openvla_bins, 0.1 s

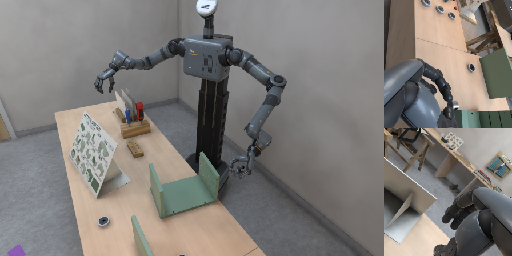R -526 -228 1456, -14 90 40, -71 20 -68, 36, tips 17 20 124, 26 73 125, 6 73 124, -15 73 121. L 176 194 1088, -96 29 3, -25 -88 40, 2, tips 18 -31 108, 25 -55 109, 6 -45 63, -14 -43 56. Base. Camera 933, 3 -85 -53

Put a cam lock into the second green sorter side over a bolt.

128 128 128 128 128 128 97 128 128 128 128 128 128 128 128 128 128 128 128 123 141 142 127 128 129 0 128 128 128 128 128 128 128 128 128 128 128 128 128 128 128
